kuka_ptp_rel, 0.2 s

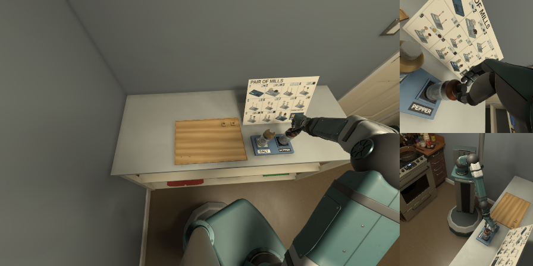R joints -32 47 94 -2 -27, 613 341 182, 24 -17 -96, 60 80 0, 30, tips 15 24 124, 24 69 126, 6 68 125. Torso joints 772. Base. Head 62 62. Camera -30 230 885, 22 42 -88, 88 -47 0

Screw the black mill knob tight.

PTP_REL {A1 -0.45, A2 -0.30, A3 1.87, A4 -3.69, A5 -7.83}
SET_index({index_x 0.0, index_y -0.8, index_z -1.0})
